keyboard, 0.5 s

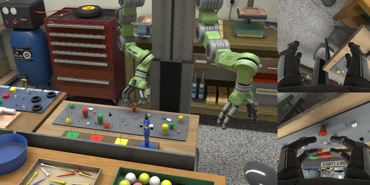R -54 817 1296, -29 87 -39, 80 0 -60, 31, tips 18 -24 130, 18 23 130, -18 24 131, -18 -23 131. L 393 709 986, 1 100 0, -95 1 -31, 126, tips 18 74 147, 18 -74 147, -18 -74 147, -18 74 147. Base. Camera 871, -1 50 87, 100 2 0

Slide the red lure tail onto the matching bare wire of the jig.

R> a2 f6 s5 i15 l12
